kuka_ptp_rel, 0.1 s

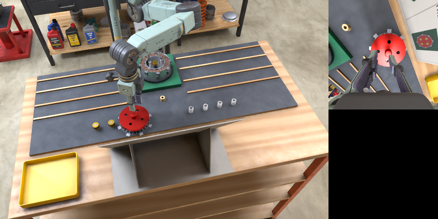R joints -32 110 83 83 70 100 64, 762 -115 112, -1 1 -100, 89 -46 -2, 28. Torso joints 562. Base. Camera 1438 -110 926, -60 10 -79, 20 98 -3

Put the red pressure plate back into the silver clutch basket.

PTP_REL {A1 0.52, A2 -0.24, A3 0.16, A4 -0.76, A5 0.15, A6 -0.08, A7 0.77}
